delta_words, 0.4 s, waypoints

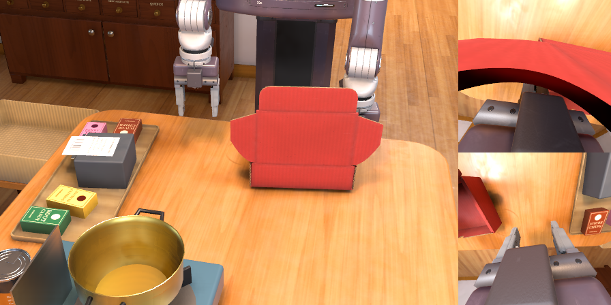R -74 653 1151, 0 100 0, -100 0 7, 66. L 271 729 1080, 0 100 -1, -100 0 7, 8. Base. Camera 789, 0 56 83, 100 1 0

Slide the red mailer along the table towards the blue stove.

R left 2 down 2 near 1 tipaway 0 L left 2 down 1 near 1 tipaway 0 close 8 B596450498
